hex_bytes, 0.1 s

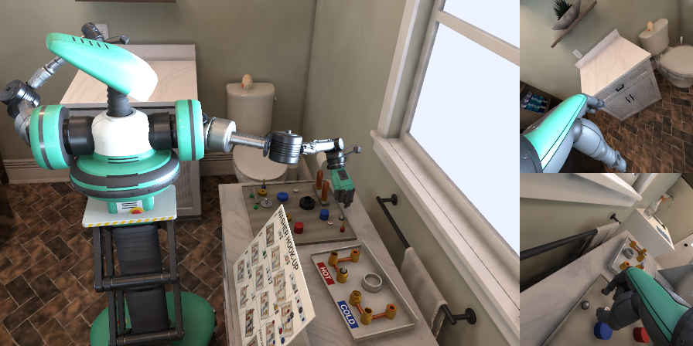R 364 988 1283, 0 100 0, 38 0 -93, 15, tips 15 26 124, 15 68 125, 6 43 74, -10 40 66, -22 40 59. L -564 646 1593, 0 100 0, 19 0 -98, 96, tips 15 12 123, 21 -106 124, 4 -106 125, -13 -107 122, -28 -104 102. Base. Camera 1884, 3 56 83, 100 -4 0

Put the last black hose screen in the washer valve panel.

81980A8787FF802820D86800800800800800800800800800800800800800800800800800800800800800000800800800800800800800800800800800800800800800800800800
